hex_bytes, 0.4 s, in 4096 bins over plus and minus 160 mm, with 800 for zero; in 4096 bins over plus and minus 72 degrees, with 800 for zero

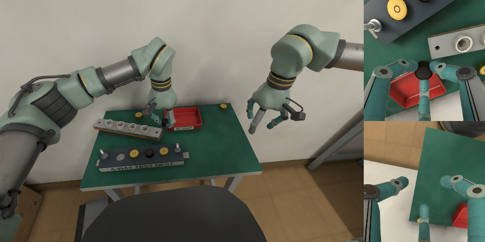R 247 377 351, 0 100 0, -98 0 21, 59, tips 0 -37 147, 33 19 147, -32 18 146. L -62 418 401, -1 100 -1, -100 -1 -9, 24, tips 0 18 146, 17 -10 146, -19 -11 146. Base. Camera 503, 0 72 69, 100 0 0

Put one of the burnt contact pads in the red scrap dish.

8007FC8008008008009528008008008008008008008008006174998338028046E0EFE800800800800800800800800800800800800
